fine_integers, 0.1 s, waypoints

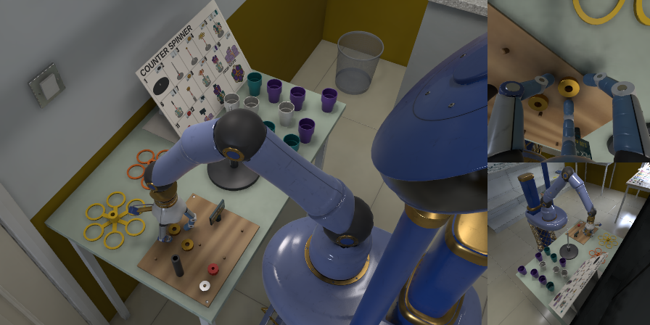R 492 110 23, 0 0 -100, 15 -99 0, 50, tips 0 -33 147, 29 17 147, -28 16 146. Base. Camera -27 550 1156, 33 -51 -79, -86 -51 -2
49190,11037,2267,31292,2382,71,4951,0,-3303,14671,2864,1658,14658,-2787,1599,14634,0,0,0

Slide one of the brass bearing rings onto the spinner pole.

49186,11049,2300,31276,2392,69,3968,0,-2715,14675,2466,1457,14658,-2484,1444,14642,14,-4,3
